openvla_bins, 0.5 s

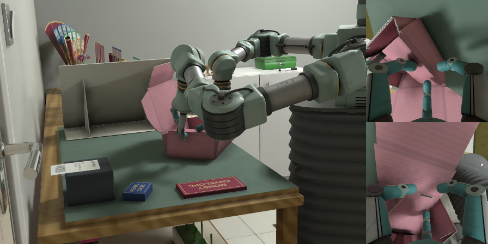R 137 37 1604, 3 98 20, 85 8 -53, 74, tips 0 -30 132, 26 15 133, -66 36 148. L 15 30 1391, 1 83 55, -34 52 -78, 45, tips 0 30 133, 27 -16 133, -26 -15 133. Base. Camera 439, -4 -97 -23

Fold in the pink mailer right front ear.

128 128 128 128 128 128 136 128 128 128 128 128 128 129 137 125 128 128 128 128 128 128 100 128 128 128 128 128 127 128 128 128 128 128 128
